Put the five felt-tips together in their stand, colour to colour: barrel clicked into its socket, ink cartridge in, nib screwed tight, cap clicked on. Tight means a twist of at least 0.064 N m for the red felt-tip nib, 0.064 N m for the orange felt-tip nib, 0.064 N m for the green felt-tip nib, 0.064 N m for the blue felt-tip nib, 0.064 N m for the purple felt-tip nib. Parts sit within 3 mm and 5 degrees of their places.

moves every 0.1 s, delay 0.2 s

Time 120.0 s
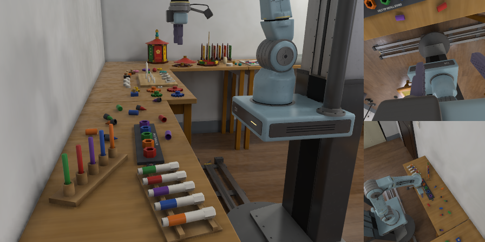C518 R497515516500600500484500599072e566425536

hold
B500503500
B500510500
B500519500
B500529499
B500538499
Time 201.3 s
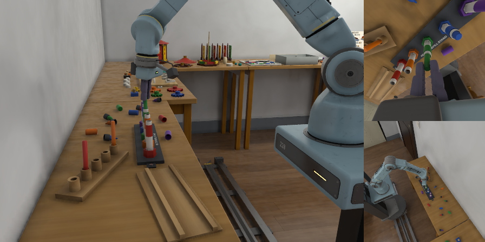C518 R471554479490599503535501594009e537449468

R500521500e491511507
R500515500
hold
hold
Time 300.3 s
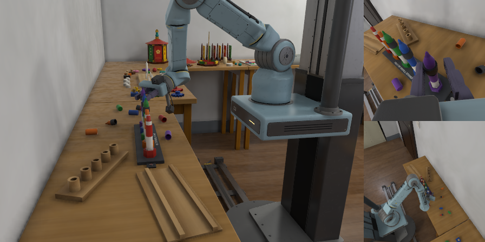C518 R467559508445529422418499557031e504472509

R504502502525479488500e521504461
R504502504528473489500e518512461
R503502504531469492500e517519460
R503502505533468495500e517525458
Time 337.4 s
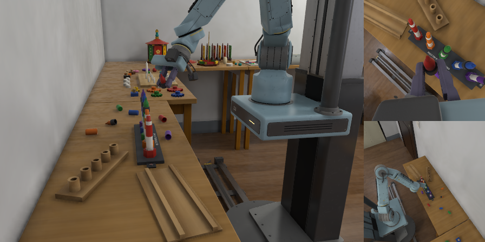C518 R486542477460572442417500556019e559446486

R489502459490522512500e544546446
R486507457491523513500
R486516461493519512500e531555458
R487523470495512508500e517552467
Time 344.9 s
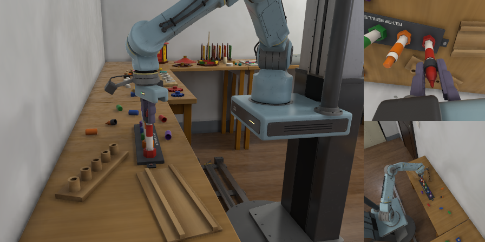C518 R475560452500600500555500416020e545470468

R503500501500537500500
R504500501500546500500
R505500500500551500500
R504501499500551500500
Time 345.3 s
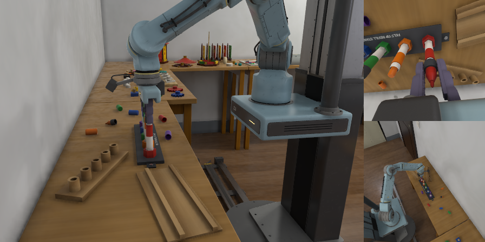C518 R476560452501600500514500401020e546471467

R504501498501551500500
R504501498501550500500
R503501497501548501500
R502501497501548500500
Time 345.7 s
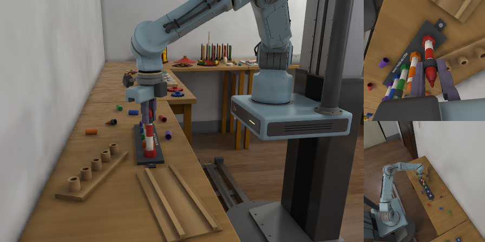C518 R478560452501600500441500419020e550473464

R502501497501549500500
R501501496500549500500
R501501496501548500500e505512491
R500501496501548499500e505513491
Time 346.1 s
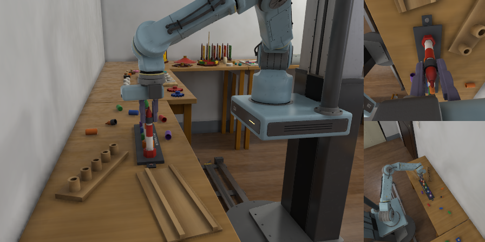C518 R479560450500600499401500488020e553476461

R499501496500546500500e503511493
R498501497500547500500e502510494
R498501497500541499500
R499501498500528499500
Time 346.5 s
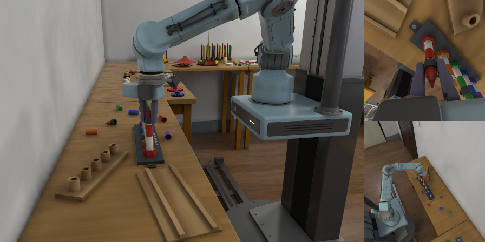C518 R478560448500600499413500549020e555480458

R499501499501515500510
R500501500501506500500
R500501500
hold
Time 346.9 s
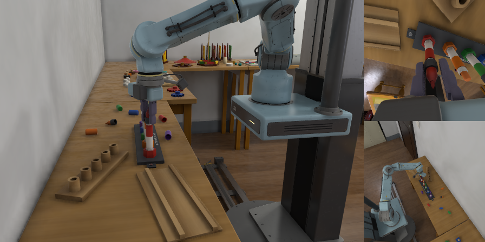C518 R478560447500600500436500577028e555482457

R501500500500495500500
R503499500500482500500
R505499500500469499500
R504500502500460500500
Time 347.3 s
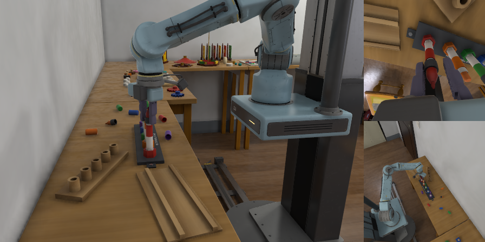C518 R478560448500600500432500573030e555482457

R502500505499456500500
R502499506500454500500
R500500506500452500500
R499500505500453500500
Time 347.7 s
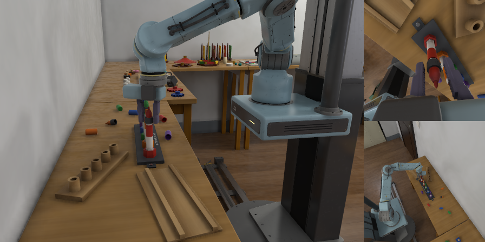C518 R480560449500600500402500520030e555479458

R498499506500452500500
R498500505500452500500
R496500505500450500500
R495500504500450500500
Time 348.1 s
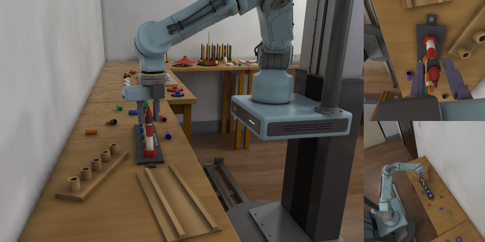C518 R479560451500600500413500451030e554476461

R495499503500451500500
R495500502500451500500
R493500501499449500500
R494500499499449500500e491498505
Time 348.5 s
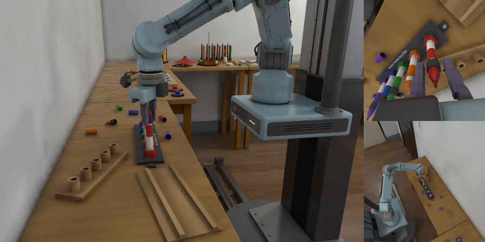C518 R477560453500600500479500402030e550473464

R494500499500448500500
R494500497500448500500
R494500496500447500500
R496500495500447500500
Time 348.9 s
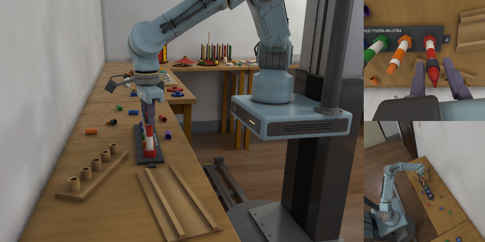C518 R474560452500600500554500416030e546472467

R497499494500446500500
R497499494500445500500
R499500494500445500500
R501500493500445500500
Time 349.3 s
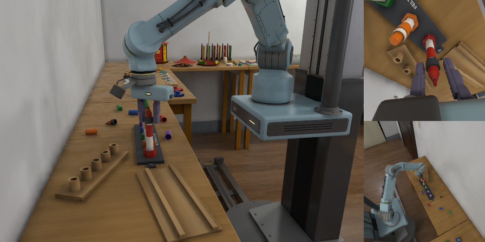C518 R473560450500600500598500482030e542470470

R502500493500445500500
R503500494500446500500
R504500495500446500500
R505499496500446501500
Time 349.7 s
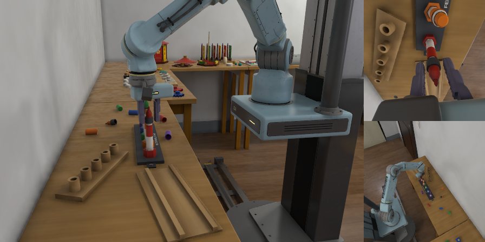C518 R473560447501600500580500560030e539468474

R505499499500456501500
R504500502500470500470
R502501503500484500500
R501500501500494500500
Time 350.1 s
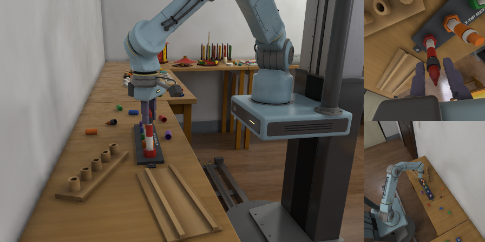C518 R475560447500600500531500595030e538465477

hold
hold
hold
hold
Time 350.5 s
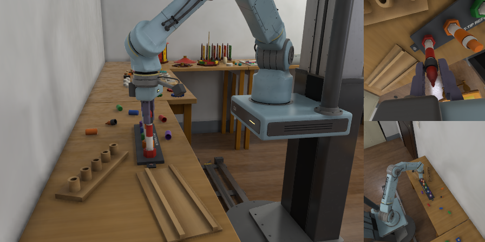C518 R476560447500600500522500597020e537464478

hold
hold
hold
R499501500500513500500
R498501501500527500500
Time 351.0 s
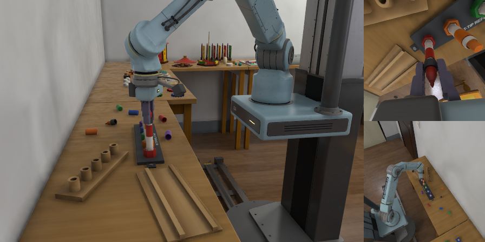C518 R476560447500600500522500597020e537465478

R497501501500541500500
R497501503500551500500
R497501503500554499500
R498501504500555499500
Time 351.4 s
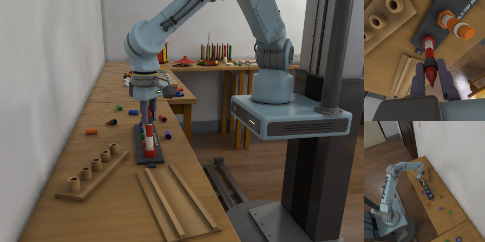C518 R475560448500600500564500577020e538466476

R499502505500555500500
R500502505500554500500
R501502505500554499500
R502502505500554499500
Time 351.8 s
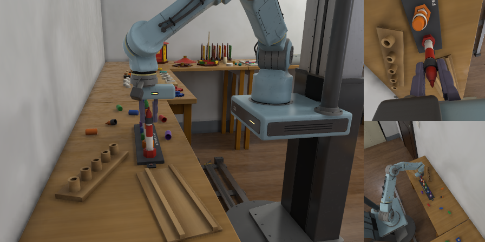C518 R474560449499600500600501505020e542469471

R503502504500553499500
R503502503500552499500
R504502503500552500500
R505502502500552500500e510507491
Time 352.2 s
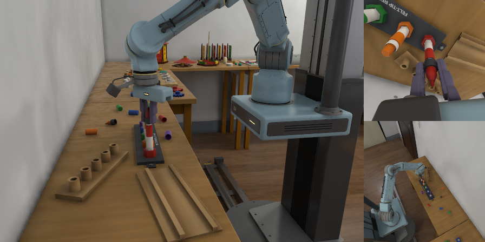C518 R474560451500600500572500431020e545471468

R505502501500551500500e511510488
R505502500500551500500e510509489
R505502500500550500500e508507492
R505502499499550500500e507506494
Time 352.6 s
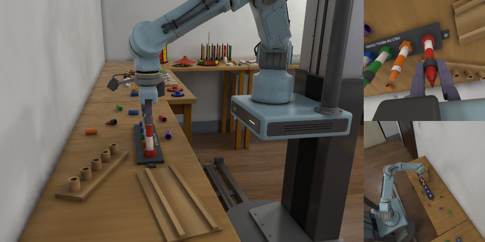C518 R476560452500600500502500400020e549474464

R504502498499549500500
R504502497500548499500
R503502497500548499500
R503502496500549500500
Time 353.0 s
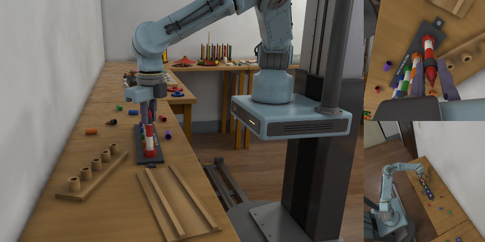C518 R478560451500600500427500431020e553476461

R502502496500547500500
R501502496500548499500
R500502496500548499500
R500502496500548500500
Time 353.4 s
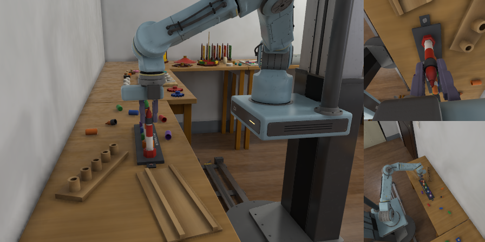C518 R479560450500600500401500489020e554478459

R499502496500548500500e503511493
R499502497500544499500e502513492
R499502498501533499500
R499502499501519500510
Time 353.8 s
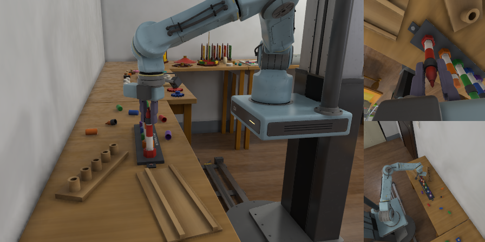C518 R478560448500600499418500557020e555481458

R500502499500508500500
R500501500
hold
R500500500500497499500
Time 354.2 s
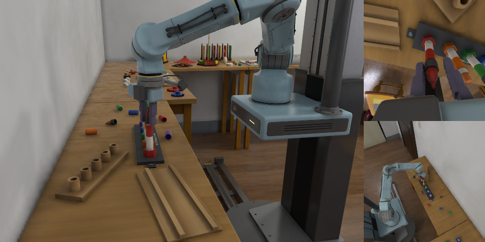C518 R478561447500600500434500576030e555483456

R502500500500485500500
R504499500500471500500
R505499502500461500500e501491505
R503500505500456500500
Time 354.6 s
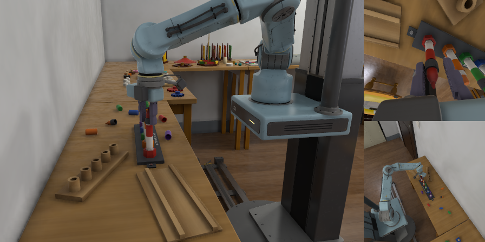C518 R479561448500600500423500564030e555483456

R502500506500453500500
R501500506500453500500
R499500506500452500500
R498499505500451500500
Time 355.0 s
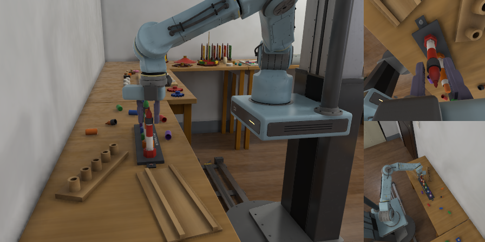C518 R480560449500600500400500503030e555479459

R497500505500453500500
R497501504500453500500e496497503
R495500504500452500500e495497503
R495500503500452500500e493496505
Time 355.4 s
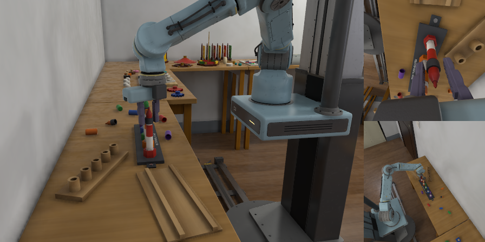C518 R479560452500600500424500435030e553476461

R494500503499451500500e492495506
R494499501499449500500
R494500499500449500500
R494500498500447500500
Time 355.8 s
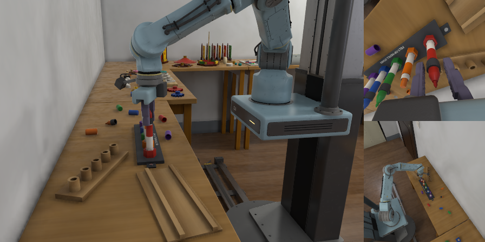C518 R477560453500600500487500401030e550475463

R494500498500447500500
R494499497500447500500
R495500495500448500500
R496500494500447500500
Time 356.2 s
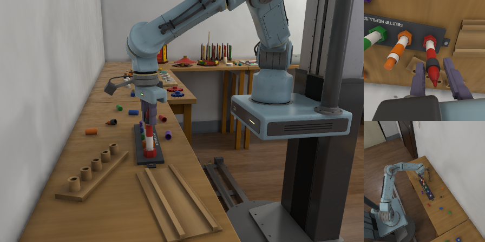C518 R474560452500600500561500421030e547473466

R498500494500445500500
R499500494500445500500e495498505
R500500493500445500500
R502500493500445500500
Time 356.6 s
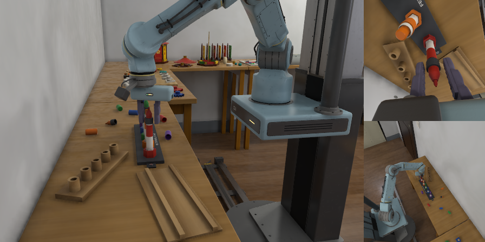C518 R473560450500600500599500489030e543471469

R503499494500446500500
R504500495500446500500
R505500495500445500500
R505500498500452500500
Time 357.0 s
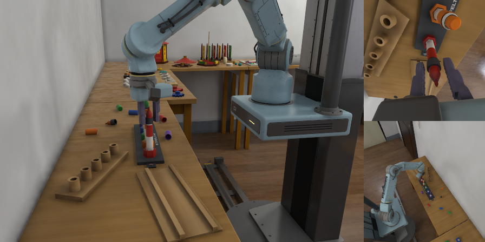C518 R473560447500600500575500566030e541470471

R505500501500465500500
R504500503500479500470
R502499502500490500500
hold
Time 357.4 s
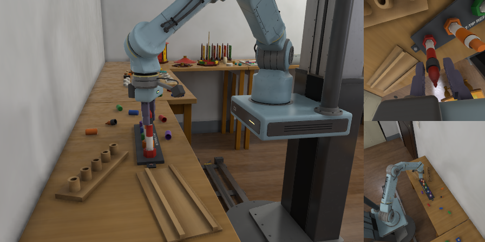C518 R476560447500600500521500598030e539467475

R500500500
hold
hold
hold
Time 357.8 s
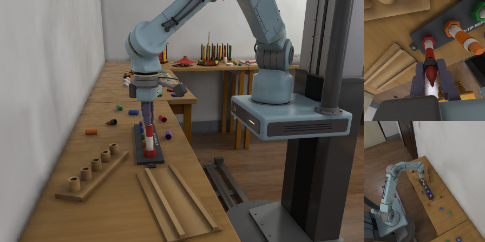C518 R476560447501600500516500599020e539466476

hold
R499501500500513500500
R497501501500528500500
R497501502500541500500
R496502503500549500500
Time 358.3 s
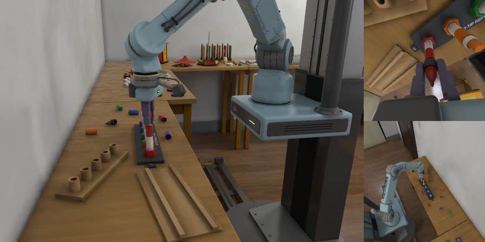C518 R476560447500600500530500595020e539466475

R497502503500552500500
R497502504500553500500
R498502504500554500500
R499502505500555499500
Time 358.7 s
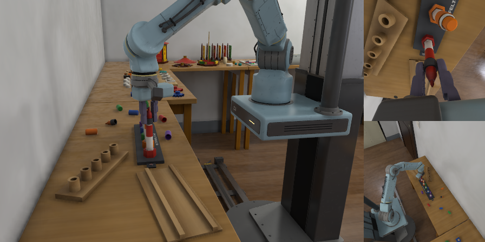C518 R474560448500600500590500543020e542469471

R500502505500554499500
R501502505500553499500
R503502505500555499500
R504502504500553500500
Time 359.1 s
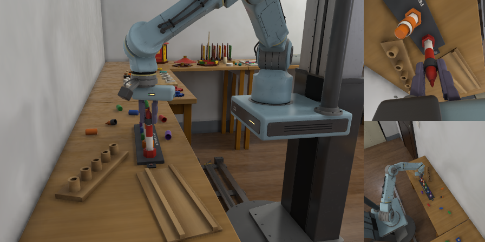C518 R474560450500600500596500473020e544471469

R504502503500553500500e511510488
R505502502500553499500e511511487
R505502502500552499500
R505502501500551499500
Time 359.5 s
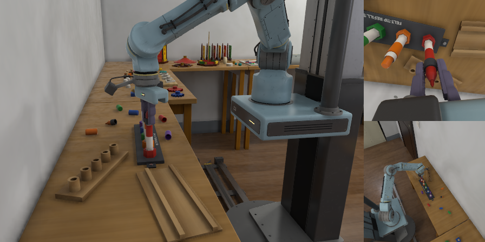C518 R475560452500600500547500412020e547474465

R505502500500551500500
R505502499500551500500
R505502498500549499500
R504502498500549499500
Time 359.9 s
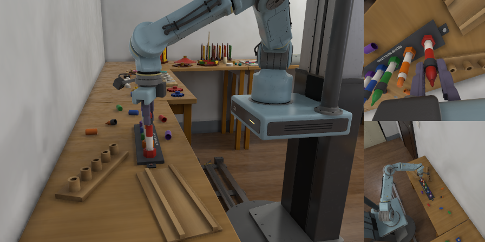C518 R477560452500600500473500404020e551476462

R504502497500550500500
R503502496500550500500
R502502496500549499500e504509494
R501502496500548499500
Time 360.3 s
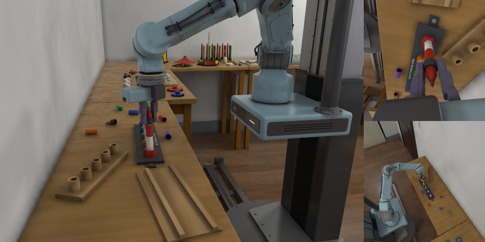C518 R478560451500600500410500456020e554478460

R501502496500548500500
R500502496500548500500
R499502496500547499500
R499503497500547499500e501511494
